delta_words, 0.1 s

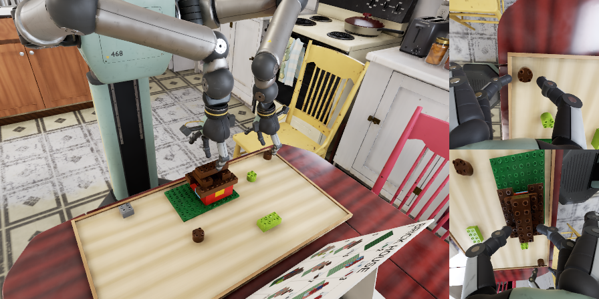R 2 515 644, 0 100 0, -51 0 86, 43, tips 0 -31 145, 23 98 133, 0 30 147, -23 97 134. L 195 593 830, 21 97 12, 52 0 -85, 43, tips 0 31 145, 23 -101 131, 0 -29 147, -23 -103 129. Base. Camera 1411, 4 60 80, 100 -7 0

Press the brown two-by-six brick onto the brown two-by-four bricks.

R up 2 cw 14 close 1t500500500i500504496m500500500r500505496 L right 0t500500500i500498498m500500500r500501501 B500500500
